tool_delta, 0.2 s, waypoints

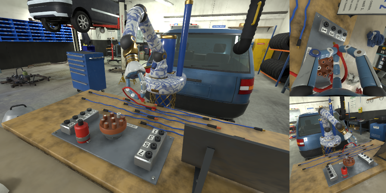R -11 215 510, 25 80 -54, -54 -34 -77, 9, tips 0 -10 143, 12 5 145, -14 3 145. Base. Camera 432, 1 39 92, 100 -3 0

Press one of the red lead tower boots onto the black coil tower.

R427557480493494471491t500507496i483492490m518495491 B500500500
